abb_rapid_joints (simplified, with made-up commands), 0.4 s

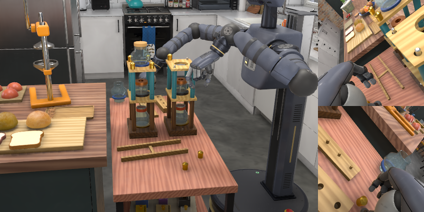R joints 91 57 -106 101 -114 42 -145, 586 -249 45, 0 0 -100, 94 35 0, 23, tips 15 20 124, 15 73 125, 7 44 74, -10 40 66, -21 39 60. L joints 81 75 -53 123 77 -89 44, 471 320 263, 0 0 -100, -100 0 0, 35, tips 15 -22 124, 24 -71 125, 6 -72 125, -10 -40 66, -21 -39 60. Torso joints 587. Base. Camera 865 1621 699, -17 -92 -36, -98 18 0
T_ROB_R: MoveAbsJ [90.8,57.3,-106.3,101.0,-113.9,42.0,-144.9], v10, fine, tool0;
T_ROB_R: g_MoveTo 22.8;
T_ROB_R: Set_thumb [15.0,20.4,123.9];
T_ROB_R: Set_index [15.3,72.8,125.2];
T_ROB_R: Set_middle [6.5,43.6,74.4];
T_ROB_R: Set_ring [-9.9,40.4,66.2];
T_ROB_R: Set_little [-21.5,39.5,59.7];
T_ROB_L: MoveAbsJ [80.8,74.8,-52.7,122.8,76.6,-89.0,44.3], v10, fine, tool0;
T_ROB_L: g_MoveTo 34.8;
T_ROB_L: Set_thumb [15.5,-22.0,124.4];
T_ROB_L: Set_index [23.8,-71.4,125.5];
T_ROB_L: Set_middle [6.5,-72.1,125.0];
T_ROB_L: Set_ring [-9.8,-39.8,65.9];
T_ROB_L: Set_little [-21.1,-39.0,59.6];
Set_torso [586.5];
Set_base [0.0,0.0,0.0];

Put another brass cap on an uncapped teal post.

T_ROB_R: MoveAbsJ [88.5,56.6,-106.6,100.1,-116.4,40.2,-143.5], v50, fine, tool0;
T_ROB_R: g_MoveTo 13.6;
T_ROB_R: Set_thumb [15.0,25.5,123.9];
T_ROB_R: Set_index [14.9,65.1,125.2];
T_ROB_R: Set_middle [6.5,43.7,73.7];
T_ROB_R: Set_little [-20.9,39.6,59.0];
T_ROB_L: g_MoveTo 35.3;
T_ROB_L: Set_thumb [15.4,-22.1,124.4];
T_ROB_L: Set_index [23.8,-72.2,125.5];
T_ROB_L: Set_middle [6.4,-72.2,125.0];
T_ROB_L: Set_ring [-9.9,-39.9,65.9];
T_ROB_L: Set_little [-20.8,-38.9,59.6];
